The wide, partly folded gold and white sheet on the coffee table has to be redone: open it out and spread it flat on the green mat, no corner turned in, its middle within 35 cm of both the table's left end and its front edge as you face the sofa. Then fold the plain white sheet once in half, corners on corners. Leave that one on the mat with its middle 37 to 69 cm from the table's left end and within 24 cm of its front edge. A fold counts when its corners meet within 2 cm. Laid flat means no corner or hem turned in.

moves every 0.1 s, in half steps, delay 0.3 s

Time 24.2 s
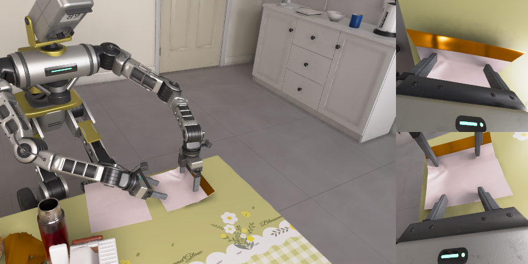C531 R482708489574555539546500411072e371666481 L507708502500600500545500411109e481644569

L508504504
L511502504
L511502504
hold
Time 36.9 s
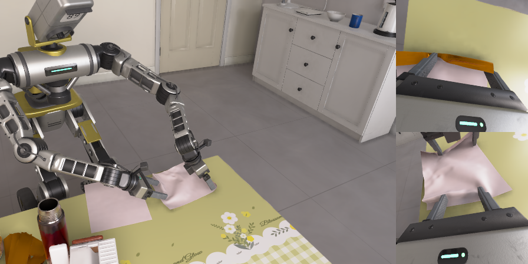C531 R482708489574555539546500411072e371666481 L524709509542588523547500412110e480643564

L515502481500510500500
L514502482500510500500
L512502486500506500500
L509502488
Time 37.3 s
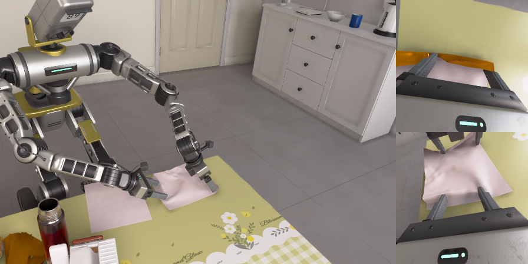C531 R482708489574555539546500411072e371666481 L526709507544587521543500410110e479643561

L502496493498500504500
L494492495496498508500
L485494494492494516500
L478500492490492526500
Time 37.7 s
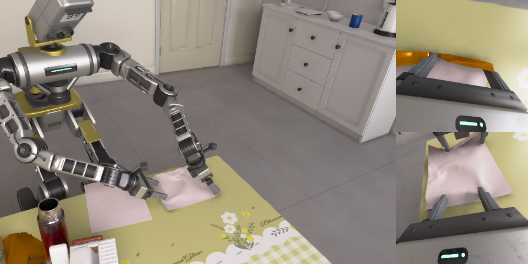C531 R482708489574555539546500411072e371666481 L528709504545587519538500408110e477642557

L476506496488490530500
L479508499486490528500
L490506500492494516500
L497504500
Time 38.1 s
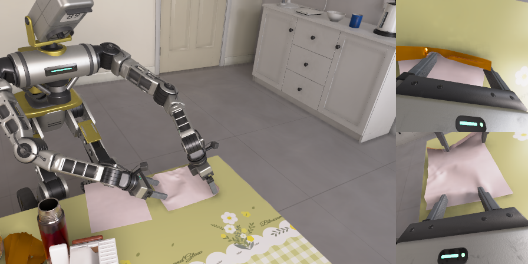C531 R482708489574555539546500411072e371666481 L526708502533593516542500409110e478641558

hold
hold
L491496512506496488500
L481492525512492476500
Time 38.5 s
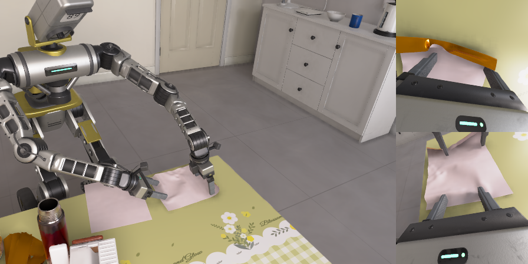C531 R482708489574555539546500411072e371666481 L523709502520597511546501411110e478642558

L479496532515492473500e512500529
L483500531515494473500
L493506523516496475500
L501510512516498478500
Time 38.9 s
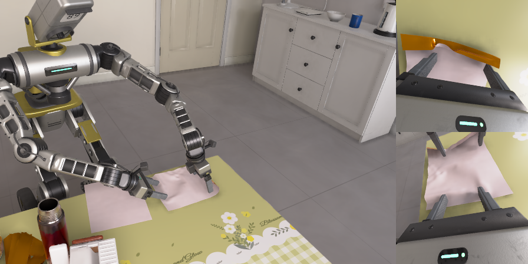C531 R482708489574555539546500411072e371666481 L520708505529595516549500413110e480642562

L508508507514500479500
L513504507512500480500
L516502508509500485500
L513500507505500491500
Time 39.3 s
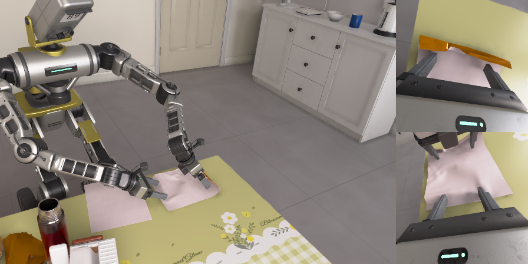C531 R482708489574555539546500411072e371666481 L519708510545585527551500414110e480643563

L513498507
L513500507502500499500
L515502506
L513502507
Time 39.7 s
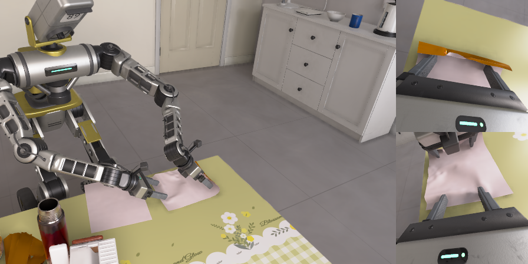C531 R482708489574555539546500411072e371666481 L521709511555577533551500414110e478644561

L509502505
hold
hold
hold
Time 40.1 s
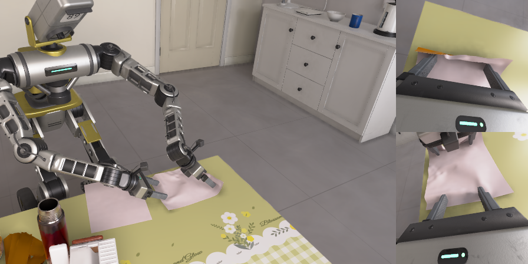C531 R482708489574555539546500411072e371666481 L524709513555576533551500414110e479644561

L510504503498502504500
L518506506496502508500
L522506508494502512500
L523506507493502513500
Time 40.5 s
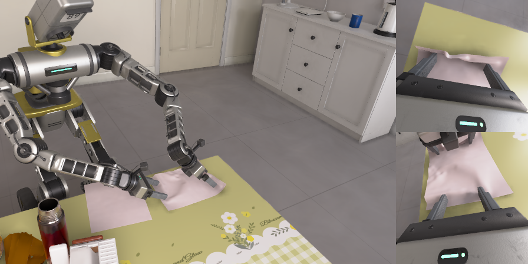C531 R482708489574555539546500411072e371666481 L525709513555576533551500414110e479644562

L525506509494502512500
L521506507495502509500
L519506508
L520506512
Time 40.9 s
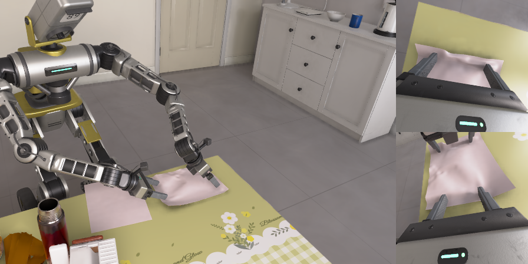C531 R482708489574555539546500411072e371666481 L529709514550582528550500413110e480643564

L516506508
L515504506
L508492504
L500478500500500500500
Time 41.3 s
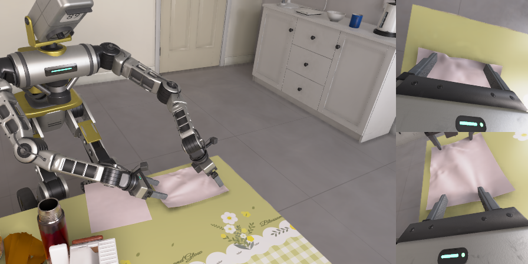C531 R482708489574555539546500411072e371666481 L532709515546585526549500413110e481642565

L487462490498500504500
L478456484498500507500
L484472492498500504500
hold
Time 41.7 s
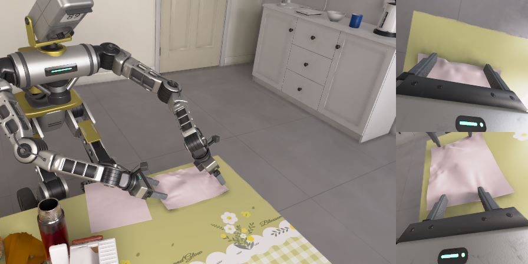C531 R482708489574555539546500411072e371666481 L534707516546585526549500413110e482641566

L500502500
hold
R496514498 L496502498498500501493
R491494495 L475500494495502504500
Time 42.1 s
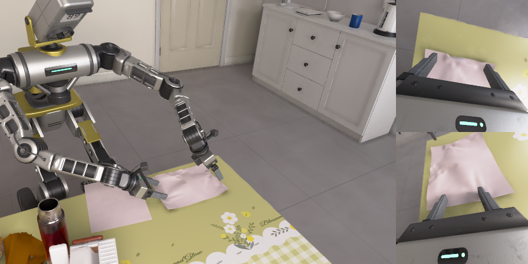C531 R482708489574555539546500411072e371666481 L531701514544586525549500413110e483639567

R484472489499502506490e481500482 L451498492491502507488
R471454472498506504490e464502470 L426492489486504511500
R452458454498510504485 L406492487483504514488
R435480436499516506500 L398492486481504515500e507502535
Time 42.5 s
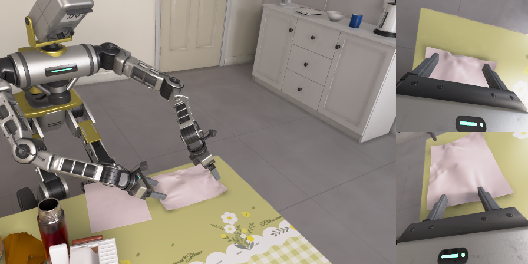C531 R481707488573556538546501411072e370666480 L527701513542588522548499412091e483639569

R426498428499520506490 L397492484479506516488
R421506425498522507500 L397492484479506516500
R420506423498522507490 L397490484481504515488
R421508425498520507500 L397490484481504515500
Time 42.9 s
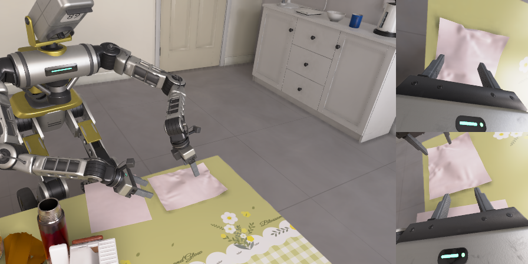C531 R469700477575559530537501407048e359668472 L507698511534594508546491411067e485640577

R421508425498520507490 L397490484481506518488
R421508425499522508500 L397490484481506518500
R424506425499520508495 L399490485481506515493
R437506438499516506500 L417492488484504512500
